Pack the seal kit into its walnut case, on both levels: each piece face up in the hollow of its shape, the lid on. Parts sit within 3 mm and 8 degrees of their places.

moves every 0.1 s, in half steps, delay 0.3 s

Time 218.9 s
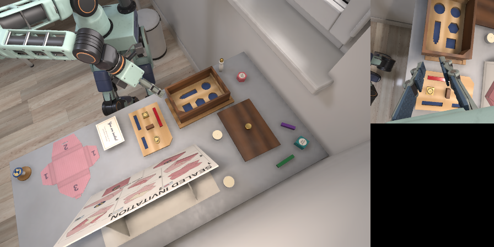C567 R459658354540592505572472437036e343592364

R538490531474474507500
R541490534474474507500e558466493
R542490537475476506500
R543488539475476506500
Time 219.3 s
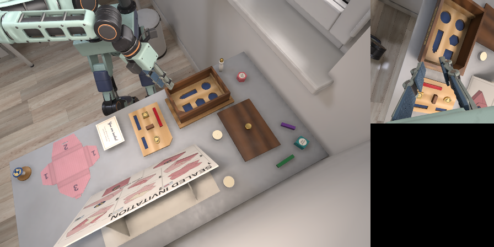C567 R469656361534594492585466461036e358580362

R546486544474476507500
R547486547474476507500
R549486552474476507500
R550486555474476507500
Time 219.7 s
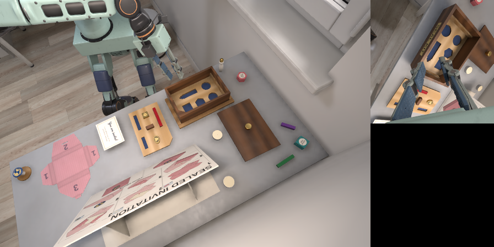C567 R479653369531593479593465485036e373571362

R551486557475476506500e587468525
R550488555475476506500e585474529
R551500553474474507500e590478533
R548516549474476507500e592486534
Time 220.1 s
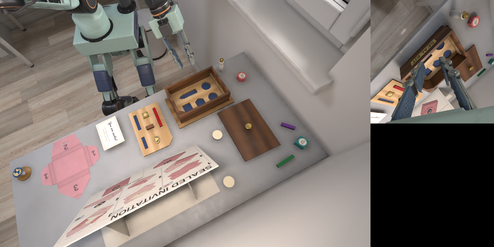C567 R488650380531589467595469505036e388564366

R544532542475476506500e593498532
R543542539474476507500e595510531
R543546539474474507500e595520531
R543546539474474507500
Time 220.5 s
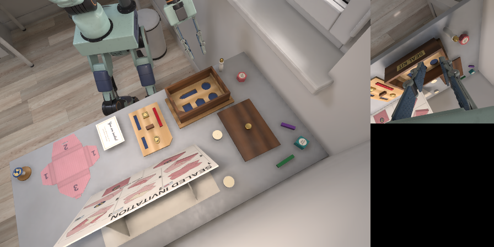C567 R501653392534582454593479531036e413559375

R540542536476478506500
R535538532479480505500
R525530524484484503500
R519520518489490502500
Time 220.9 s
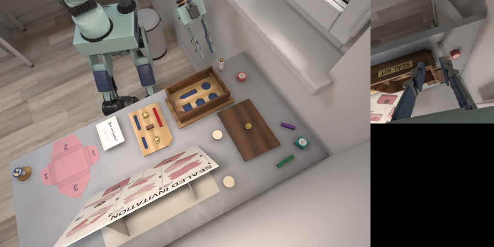C567 R510662400538574445586493550036e434564383

R509510510495494502500
hold
R499500497
hold
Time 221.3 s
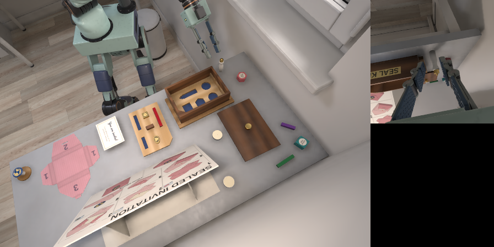C567 R514667404541570442582500558036e442568387

R503502499
R509514488
R515528478e508524484
R520536469e509532480
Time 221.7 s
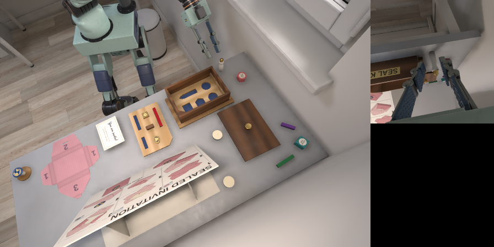C567 R515667404541570442581500558036e442568387

R522536470
R518532475
R513522481
R507512492
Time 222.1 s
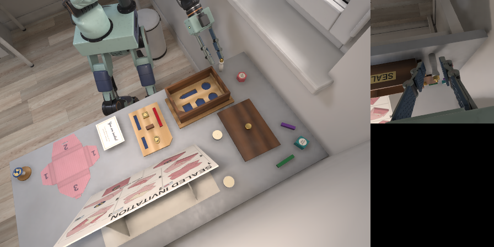C567 R518673399541570442582500558036e444572385

hold
hold
hold
R500498500501500498474
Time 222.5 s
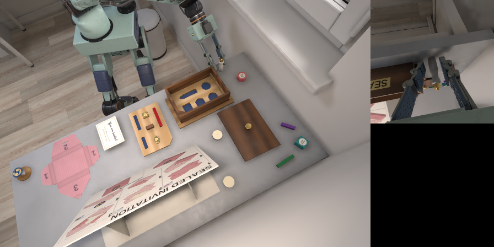C567 R520678396541570442581500558036e445576383

hold
R500500500500500500500
hold
hold
hold
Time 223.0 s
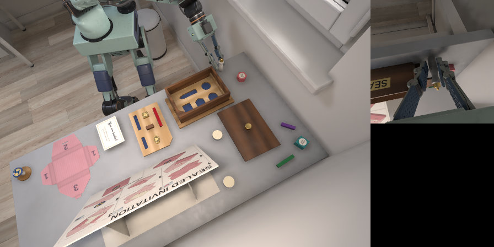C567 R520677396542570442581499558019e445576383

R499490497502502501500
R497472497504504499500
R494448493510508497500
R491426490513510498500e447456489
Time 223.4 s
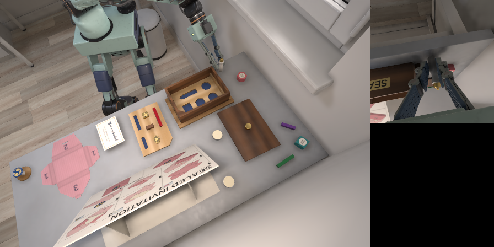C567 R520677396542570442581499558018e445576383

R488420487518514498500e437456485
R485428484521518495500e435462485
R483446481525522494500
R482470479528524493500
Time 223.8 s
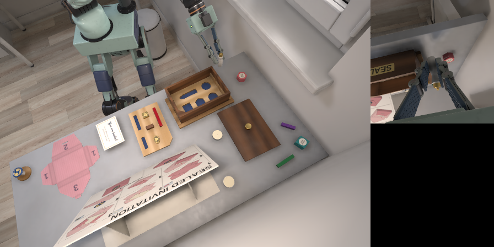C567 R519665394539574446585494552018e438569382

R482486479528524493500
R482494480527524495500
R482498480527524495500
R482500479528524493500
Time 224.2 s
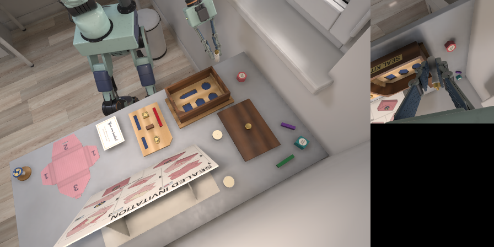C567 R515655390534583455592481535018e424563377

R482498479530524494500e454520464
R480496480530522494500
R480498480530524494500
R482498480528524493500
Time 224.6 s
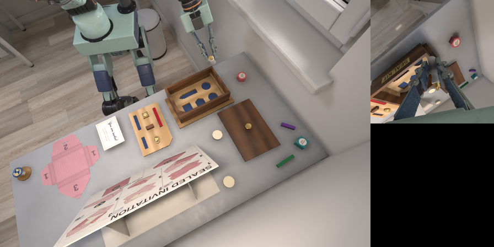C567 R511654385531590468595471512018e415564371

R482498479527524495500
R482496479528524493500
R482498480528522493500
R482498480530522494500
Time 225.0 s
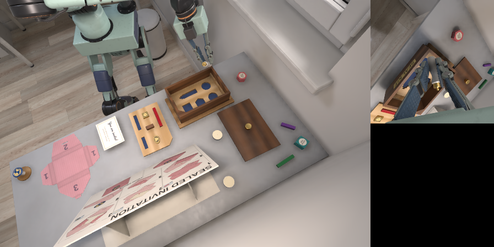C567 R506654381531594483594467488018e405569364

R482496479530524494500
R482496479529524496500
R482496480529524496500
R482498480528524493500
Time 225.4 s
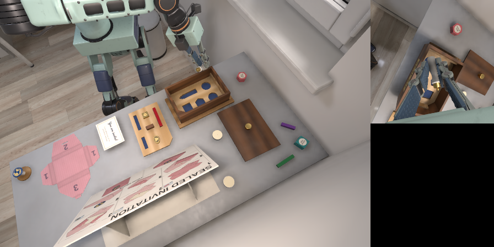C567 R502653376534594499588468464018e394575359

R480496478528524493500
R482496480528524493500
R482496479530522494500
R482498480530522494500e455544488
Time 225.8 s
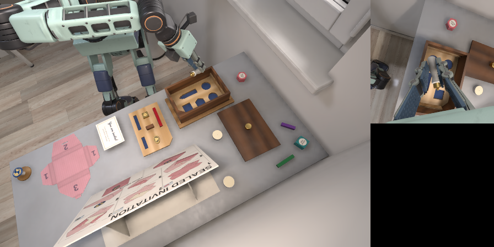C567 R498652372540591512578474443018e384581356

R482498479529524496500e457544490
R482496479527524495500e457538495
R482498479528524493500
R482500479530524494500
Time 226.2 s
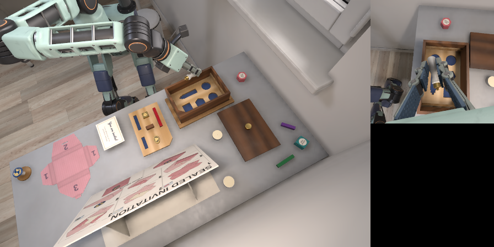C567 R494652367548584525563487423018e372592352

R484518479527522495500
R487546484523518496500
R491568490514512497500
R495580496505506498500
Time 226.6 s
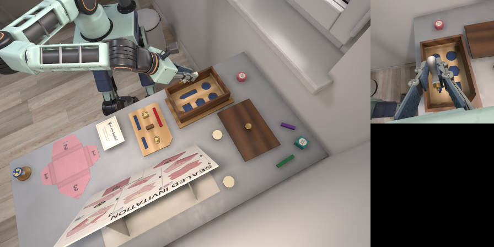C567 R490652362556576533549501413018e365598352

R498572499
R500558500
R500534500
R500514500
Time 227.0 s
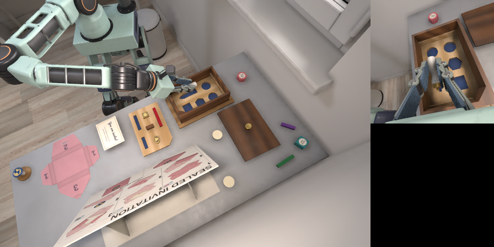C567 R488667361560572535543508410018e360609352

hold
hold
R499504504503500499500
R497510508503502497500
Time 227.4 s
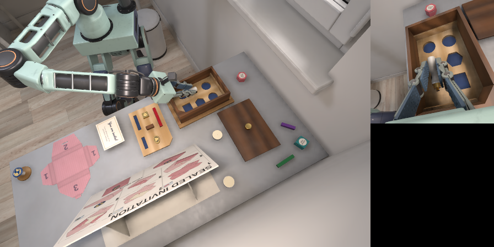C567 R488673361560572535543507410018e360613351

R498512506501502496500
R499512502
R500510500
R500508500
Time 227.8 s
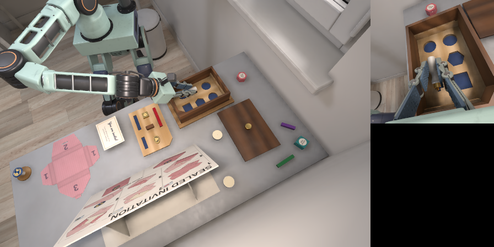C567 R488675362561571535542508410018e359614351

R502506501
hold
R502502501
R502502501
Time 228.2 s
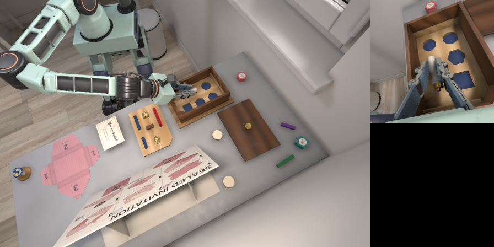C567 R488677362562570535542508410018e359616351

R500502500501500498500
R498502499501500496500
hold
hold
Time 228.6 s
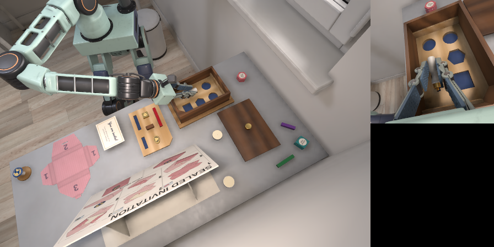C567 R488677362562570535542508410018e359616351

hold
R500500500500500500510
R500500500500500500504
R501490498
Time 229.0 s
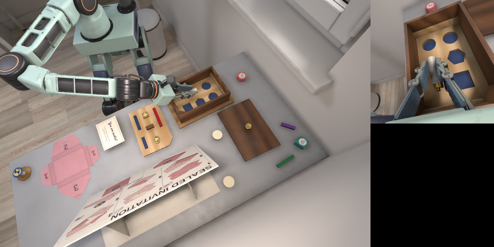C567 R488677362563569535543508410018e358618352

R501470498
R502446501
R505426504500502500500
R526432512499508502500
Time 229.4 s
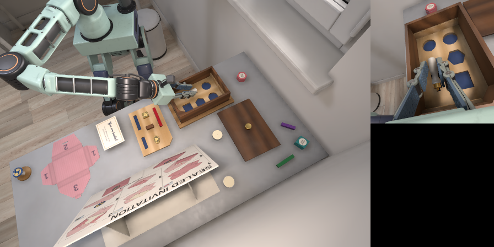C567 R488674362563569535542507410023e358616352

R560452522496516505500
R585472531495520507500
R593482536495524507500
R594486534493526506529
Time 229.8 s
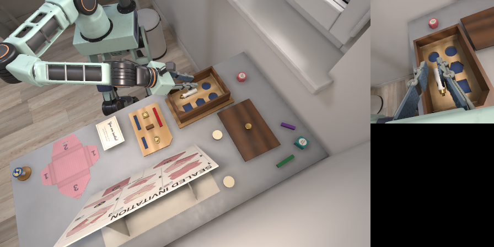C567 R492662363564570532538507408023e359608352

R594486534493526506500
R592498534493526506500
R586520532493524506500
R575538528494520504500
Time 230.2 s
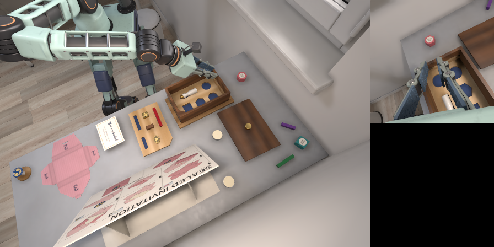C567 R513657371564575518521505402026e379588353

R561550520495516502500
R544550514495514502500
R533542510495510502500
R519526505497506501500
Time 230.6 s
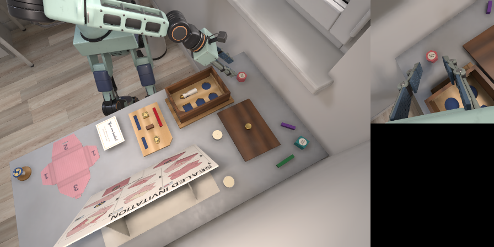C567 R530662378563578505506501400052e405570363

hold
R501502498
hold
hold
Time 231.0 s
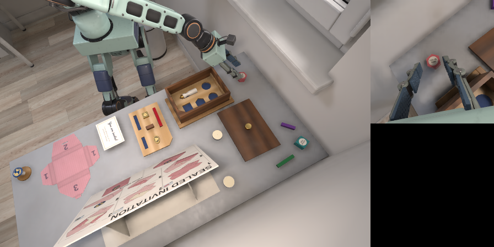C567 R537669380562578499499500400052e420567371

hold
R513518500
R526536499
R528540500
R522528499
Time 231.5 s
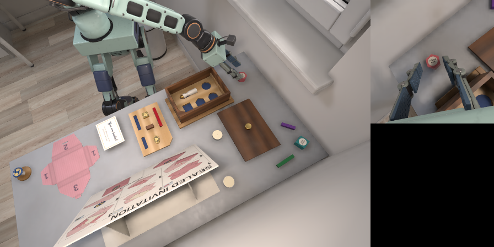C567 R538671379562578499499499400052e422568371

R513514500498502499500
R504504499
hold
hold
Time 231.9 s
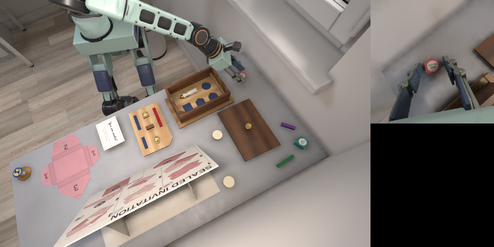C567 R542677379562578499499499400052e427572371

R500500500500500500477
hold
hold
hold
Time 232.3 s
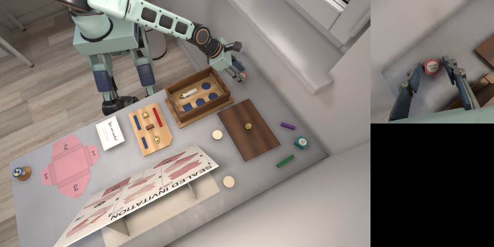C567 R543677379562578498499499400052e428571372

hold
hold
R498498499
R493484495502504501500
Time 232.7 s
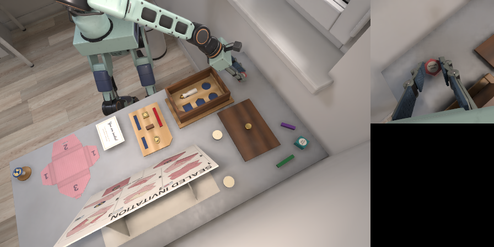C567 R543677379562578498499499400035e428571372

R484468490502510501500
R475448487502518501500
R469434480500522500500
R462430475502528501500
R455436471504534501500
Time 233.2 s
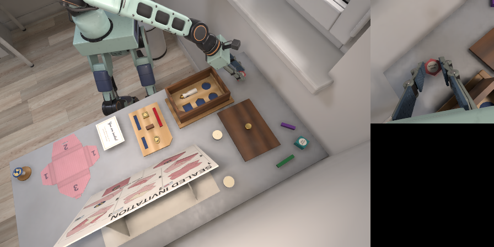C567 R540672378562578496493500400035e426569373

R453452470504534499500
R452468469503534499500
R450484469502536501500
R452496469502536501500
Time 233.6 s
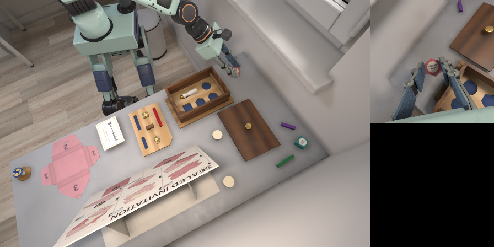C567 R530656371559578482468502405035e416552385

R452506468502538501500
R452512469504536501500
R449518471504536501500
R450524469504536501500
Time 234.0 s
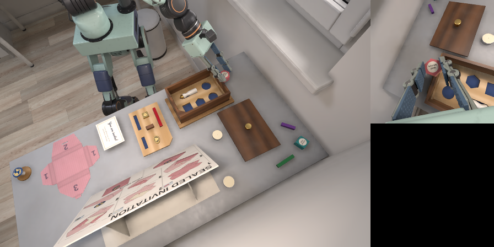C567 R519655364553578468443504418035e414545394

R452532469502536501500e507506494
R452540469502536501500
R456544473503532499500
R463542478503528499500
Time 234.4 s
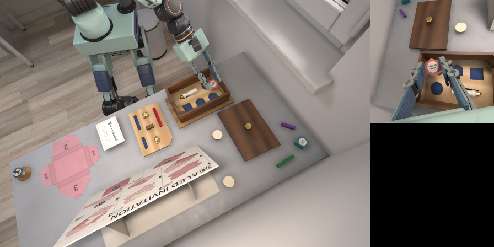C567 R510659358544580458426506433035e414544396

R470536483502522501500
R479526488502514501500
R489514494
R496504499500502500500
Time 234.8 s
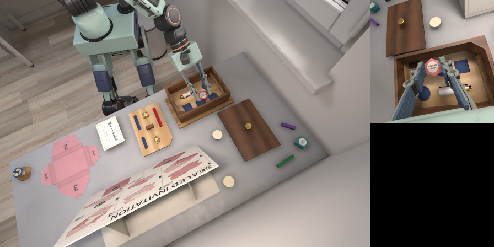C567 R501668353534580451412508452035e417547393

hold
hold
R502506501
R502512501
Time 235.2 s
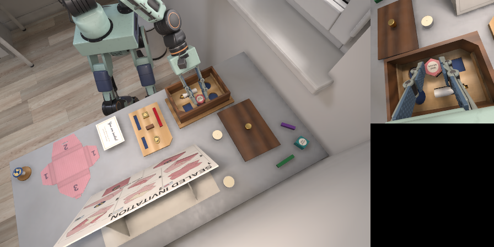C567 R498670352532580450410508456035e418549391

R502514501
R499510502
R498506499
R497502497
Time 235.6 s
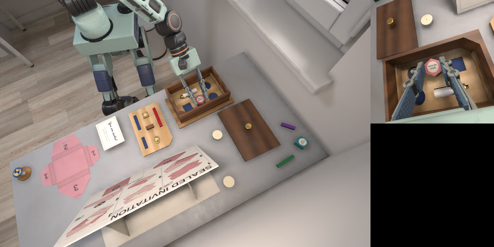C567 R499673352532580450410508456035e420550390

R499502497
R500504500499502502500
R503508503491502507500
R504510506486500510500
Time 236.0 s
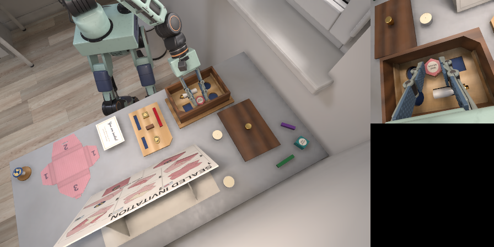C567 R498673352532580450411508456035e420550390

R502508505489498507500
hold
hold
R500500500500500500500
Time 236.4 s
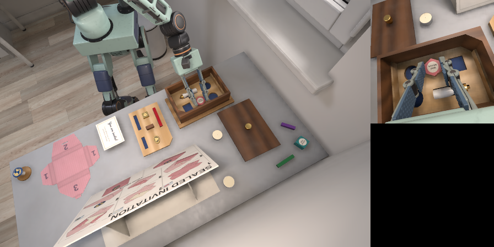C567 R499675353528578444410501456035e424552390

R500500500500500500510
R500500500500500500503
R500496500
R500478500
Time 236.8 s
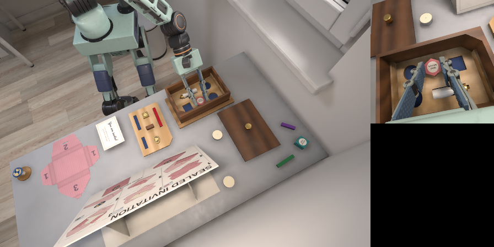C567 R499675353527578444410500456035e425552390

R502456501
R505434498
R515426493500496500490
R549444484498486499500
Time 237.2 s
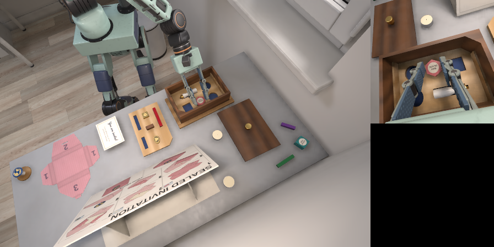C567 R499672353528578444410500456038e424551391

R579472469497478497500
R596492465497474497500
R597492463497474497500
R599494464497472497500
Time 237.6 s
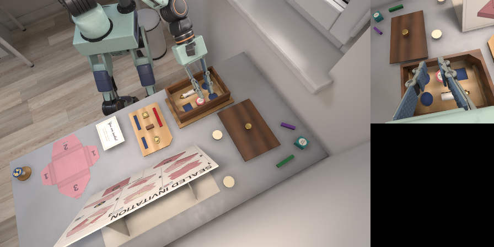C567 R509659349533577446415500448028e420547394

R599494464496472494500
R598494466496472494500
R600494464496472494500
R599498464496472494500
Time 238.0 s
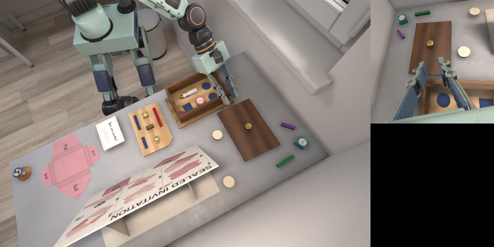C567 R528657342543576451425500434028e425554387

R596504465496472494500
R591524467496474494500
R584546469498476495500
R576556472498478495500
